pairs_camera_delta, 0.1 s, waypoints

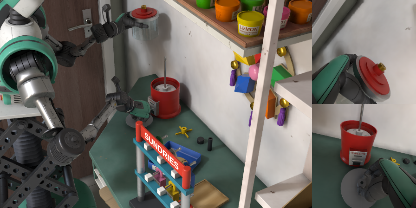R -69 52 1863, -10 52 85, 96 -17 22, 9, tips 15 30 124, 15 63 125, 7 45 63, -10 43 56, -22 42 51. L -53 -354 1897, 98 -2 22, 19 56 -80, 96, tips 14 14 122, 20 -112 120, 3 -110 125, -13 -109 121, -29 -104 103. Base. Camera 1147, 0 -82 -57

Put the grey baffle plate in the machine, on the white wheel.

R: position x=+0 y=-115 z=-80 rotation rx=+0.0 ry=-0.1 rz=+0.0 grip=-9 thumb thumb_x=+2 thumb_y=+13 thumb_z=-4 index index_x=+2 index_y=-13 index_z=-4 ring ring_x=+0 ring_y=+0 ring_z=+0 little little_x=+1 little_y=-1 little_z=+1 | L: position x=-1 y=+0 z=-1 rotation rx=+0.1 ry=+0.3 rz=+0.1 grip=-1 thumb thumb_x=-1 thumb_y=-26 thumb_z=+4 index index_x=+1 index_y=+6 index_z=+2 middle middle_x=+3 middle_y=+15 middle_z=+2 ring ring_x=+0 ring_y=+8 ring_z=+2 little little_x=+1 little_y=+3 little_z=+2 | base forward=+0 left=+0 turn_left=+0.0
